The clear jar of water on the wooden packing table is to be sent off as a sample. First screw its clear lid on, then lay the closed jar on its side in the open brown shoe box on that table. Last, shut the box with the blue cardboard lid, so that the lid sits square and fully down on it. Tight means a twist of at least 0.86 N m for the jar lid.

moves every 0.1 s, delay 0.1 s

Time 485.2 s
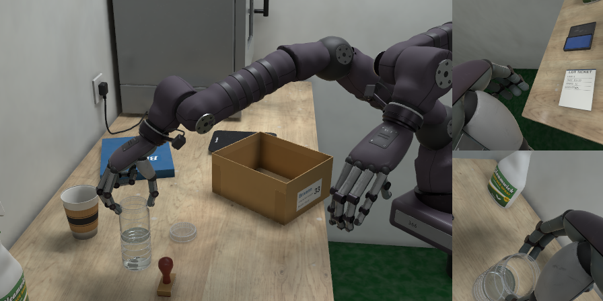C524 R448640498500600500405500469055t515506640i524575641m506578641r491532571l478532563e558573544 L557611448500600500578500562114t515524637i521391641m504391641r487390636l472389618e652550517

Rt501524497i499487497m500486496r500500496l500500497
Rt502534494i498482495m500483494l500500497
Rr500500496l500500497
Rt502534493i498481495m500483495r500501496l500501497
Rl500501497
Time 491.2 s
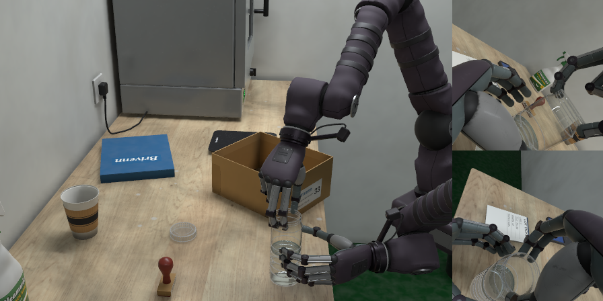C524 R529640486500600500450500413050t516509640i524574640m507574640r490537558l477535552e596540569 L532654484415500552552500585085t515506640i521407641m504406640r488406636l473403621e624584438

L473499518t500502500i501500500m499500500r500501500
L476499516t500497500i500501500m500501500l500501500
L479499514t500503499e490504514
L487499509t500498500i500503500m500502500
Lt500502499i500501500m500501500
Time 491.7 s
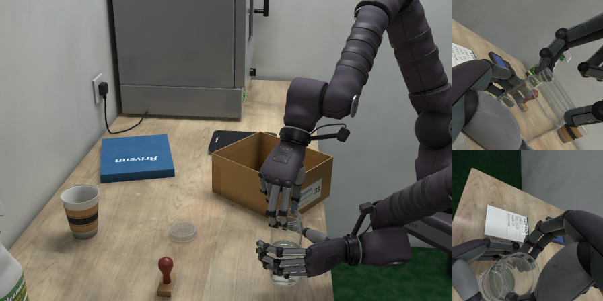C524 R529640486500600500450500413050t516509640i524574640m507574640r490537558l477535552e596540569 L522655491415500552552500585083t515506640i521409641m504408640r488407636l473405621e619587443

L499499501i500499500
hold
Li500499500
hold
R501499500t502517498i498490498m500491498 Lt499494500i500505500m500505500r500505500l500504500
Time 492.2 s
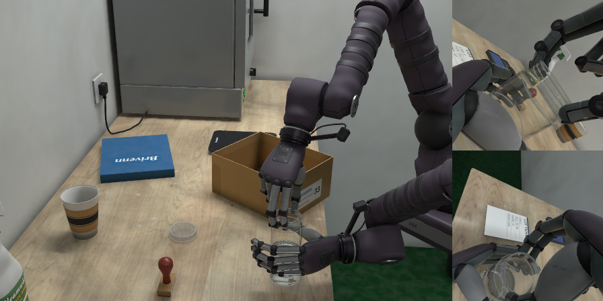C524 R529640486500600500450500413050t516509640i524574640m507574640r490537558l477535552e596540569 L521655491415500552552500585084t516507639i521408641m504408640r488407636l473405621e619587444

Rt501500500i500499500m500499500
Rt500498500i500502500m500502500 Li500505500m500505500r500505500l500504500
Rt499496500i500504500m500504500 Lt500496500i500505500m500505500r500505500l500504500
Rt499491500i500510500m500510500r500498503l500499503 Lt500496500i500505500m500505500r500505500l500504500
Rt499483499i500518499m500518499r500498506l501497506 Lt500496500i500505500m500505500r500505500l499504500
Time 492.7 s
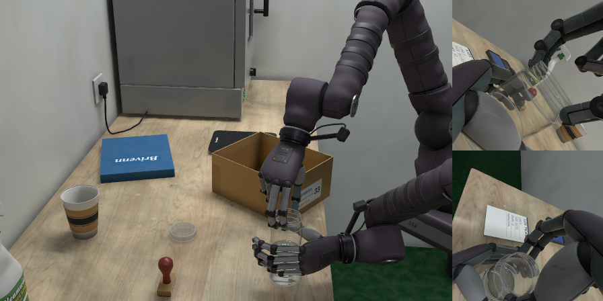C524 R529640486500600500450500413057t516505640i524578641m507577641r490537558l477535552e595540569 L521655491415500552552500585069t515500639i521416641m504415641r488415636l473411621e619587444

Rt499488500m500513500r501498506l501497507 Lt500497500i500505500m500505500r500505500l499504500
Ri499507500r501499507l501498507 Lt500497500i500505500m500505500r500505500l500504500
Ri499500500r501498506 Li500505500m500505500r500505500l500504500
Rt500501500i500498501m500499500r500498505l500500503 Lt500497500i500505500m500505500r500505500l500504500
Lt500497500i500505500m500505500r500505500l500504500
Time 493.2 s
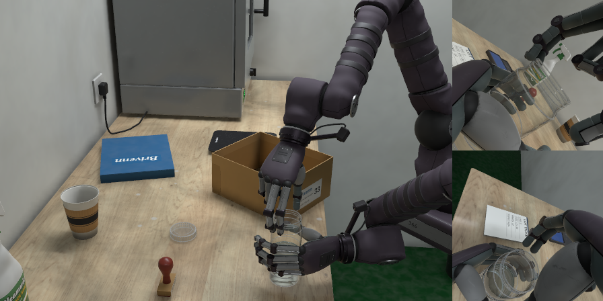C524 R529640486500600500450500413086t515492640i524593640m507592641r491533568l478532561e595540569 L521655491415500552552500585056t515495639i521423641m504423641r488422636l472418621e619587444

Ri500499500l500500501 Lt500497500i500505500m500505500r500505500l500505500
Lt500497500i500505500m500505500r500505500l500505500
Lt500497500i500505500m500505500r500505500l500505500
Lt500497500i500505500m500505500r500505500l500505500
Lt500496500i500505500m500505500r500505500l500505500
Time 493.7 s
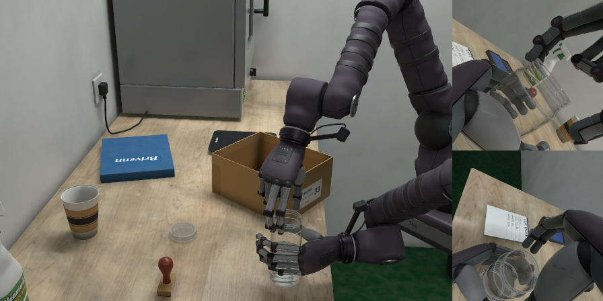C524 R529640486500600500450500413084t515492640i524591640m507591641r491532570l478532562e595540569 L521655491415500552552500585044t515490639i521431641m504431641r488430636l472425621e619587444

Lt500496500i500505500m500505500r500505500l500505500
Lt500496500i500505500m500505500r500505500l500499500
Lt500495500i500505500m500505500r500505500l500498500
Lt500495500i500502500m500505500r500505500
Lt500495500i500499500m500505500r500505500
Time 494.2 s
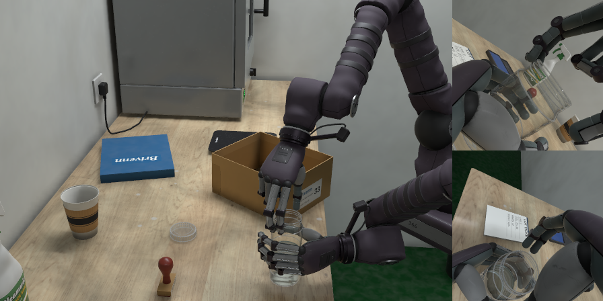C524 R529640486500600500450500413084t515492640i524591640m507591641r491532570l478532562e595540569 L521655491415500552552500585030t515484639i521439641m504439641r488438636l472427621e619587444

Lt500496500m500505500r500505500
Lt500496500m500505500r500505500
Lt500501500m500505500r500505500
Lm500505500r500505500
Lm500505500r500505500
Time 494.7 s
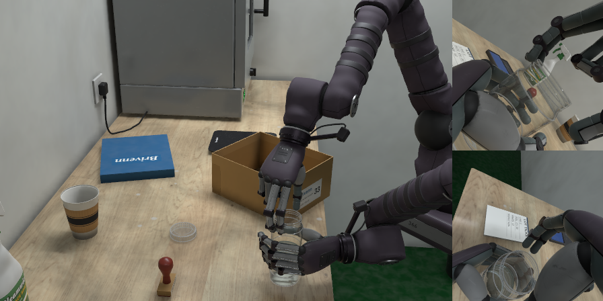C524 R529640486500600500450500413084t515492640i524591640m507591641r491532570l478532562e595540569 L521655491415500552552500585023t515480639i521437641m504447641r488446636l472427621e619587444

Lm500505500r499500500
Lt500499500i500501500m500500499r499500500
Lt501486498i500507498m500502498r500502499l500501500
Lt502474494i499514495m500504497r501503499
Lt503467490i499517493m500508496r501505498l500502500
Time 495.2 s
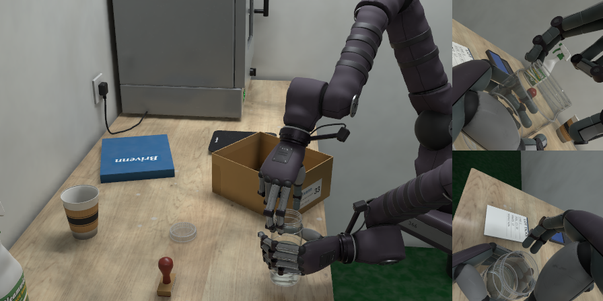C524 R529640486500600500450500413084t515492640i524591640m507591641r491532570l478532562e595540569 L521655491415500552552501585016t516477639i521440640m504452639r487448636l472427621e619587444

Lt502472491l500502499
Lt501475492i499511496m500504498r501506497l500502499
Lt501477493i499509498l500502500
hold
hold
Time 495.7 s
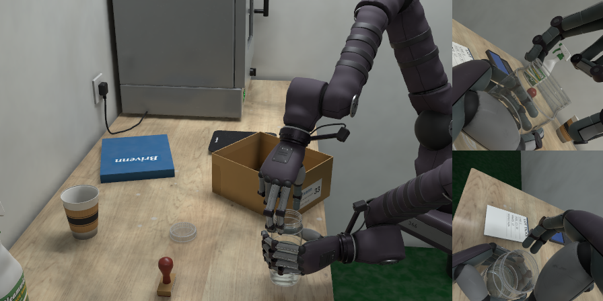C524 R529640486500600500450500413084t515492640i524591640m507591641r491532570l478532562e595540569 L520655491415500552552501585006t517472637i520444637m504456637r488449634l472429620e619587444

R501484500 Lt500477493r500503499l501502500
R499471502
R490467508
R480475516
R466492525
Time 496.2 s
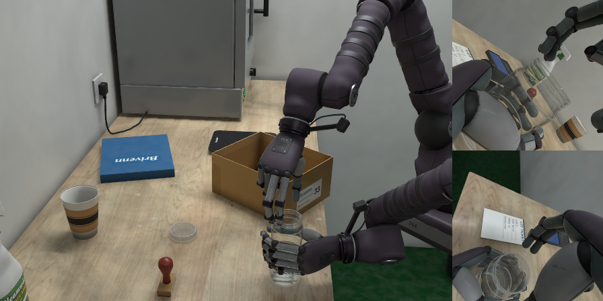C524 R528633487500600500450500413084t515492640i524591640m507591641r491532570l478532562e598540571 L521655491415500552552501585007t516472637i520444638m504456637r488449634l472430621e619587444

R455507532
R449517537
R446522540
R446523541
R446523540
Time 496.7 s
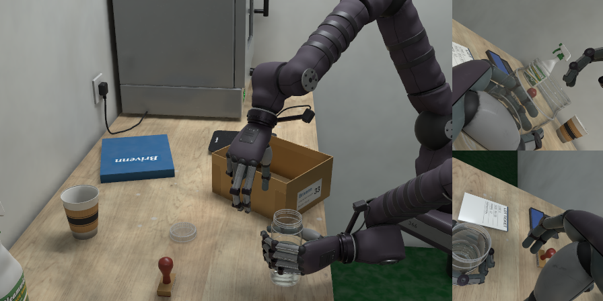C524 R508636500500600500451500413084t515492640i524591640m507591641r491532570l478532562e588544570 L520655491415500552552501585007t516472637i520444638m504456637r488449634l472430621e619587444

R446523540500499501500e461527507
R446523540
R446523540 Lt499477494i500509498m501502499l500502499
R447522540t500499500i500501500m500501500
R451520536
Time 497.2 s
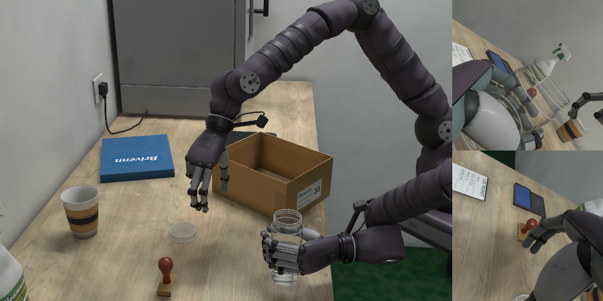C524 R486646517500600500451500413084t515492640i524591640m507591641r491532570l478532562e572556573 L521655491415500552552501585007t516472637i521444638m504456637r488449634l472431620e619587444

R458517531
R473511521
R486505512
R496501504
R500499501500500500500
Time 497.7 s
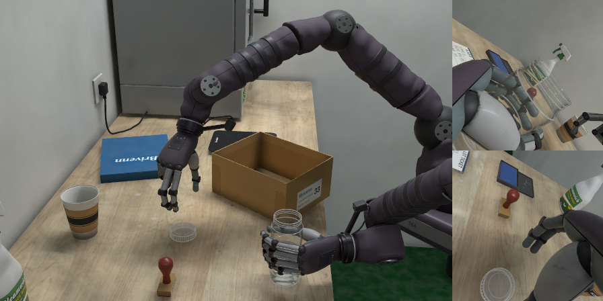C524 R472652526500600500451500413086t514491640i524592640m507592641r491532570l478532562e565564574 L521655491415500552552500585007t515473637i521444638m505456637r488449634l472431620e619587444

R501499500
Li499508498m500502500
hold
hold
hold
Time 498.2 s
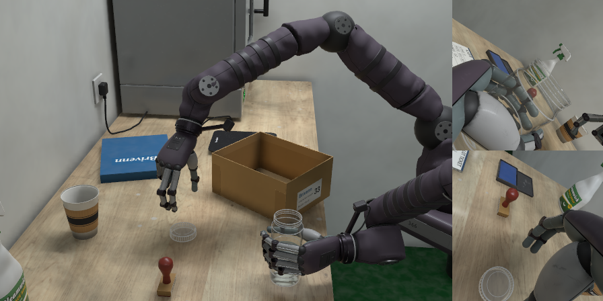C524 R472652527500600500451500413086t514491640i524592640m507592641r491532570l478532562e565564574 L521655491415500552552500585008t515472637i521444638m505455638r488449634l472431620e619587444

R502498499
hold
hold
R501514500
R501531500i500499500
R500545500t501501500m500499500
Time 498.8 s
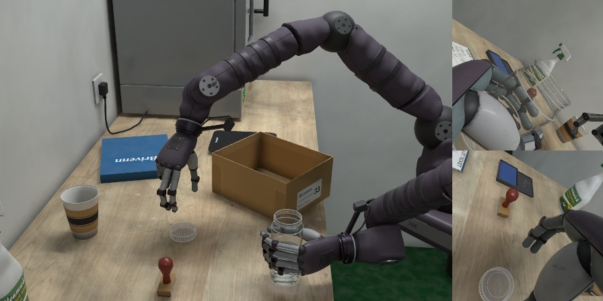C524 R472654526500600500451500413086t515491640i524592640m507592641r491532570l478532562e564566574 L521655491415500552552501585008t515472637i521444638m505455638r488449635l472431620e619587444

R500548500t501500500m499500500
R501541500t500506501i500497501m500497500
R502532500t500503500i500497500m500497500
R502523500t500508501i500496500m500496500r500500499l500500499
R501517500t500500499i500499500m500499500r500500501l500500501
